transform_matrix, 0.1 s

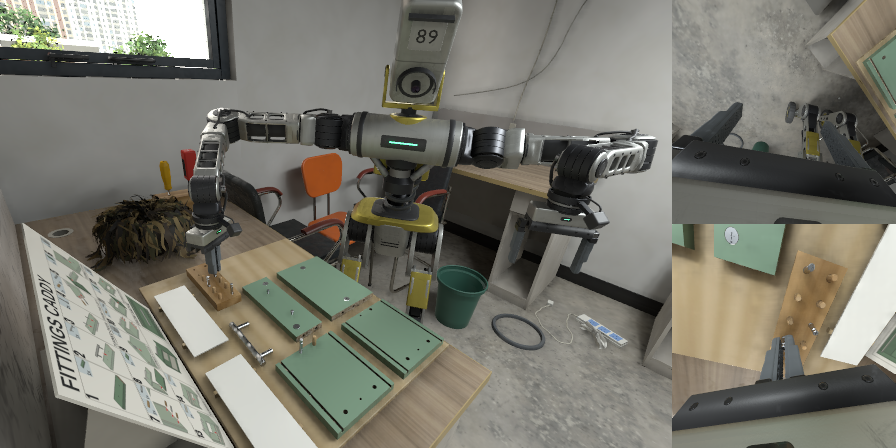R 399 -408 56, 0 0 -100, 100 -6 0, 5. L 330 330 190, 0 0 -100, 0 -100 0, 110. Base. Camera 1017 34 533, -88 -20 -43, -24 97 6
right matrix: 0.065 0.998 0.002 0.399 0.998 -0.065 0.001 -0.408 0.001 0.002 -1.000 0.056; gripper: 0.005
left matrix: 1.000 0.001 0.001 0.330 0.001 -1.000 0.000 0.330 0.001 0.000 -1.000 0.190; gripper: 0.110
base: 0.000 0.000 0.000

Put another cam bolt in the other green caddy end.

right matrix: 0.064 0.998 0.002 0.399 0.998 -0.064 0.001 -0.408 0.001 0.002 -1.000 0.059; gripper: 0.000
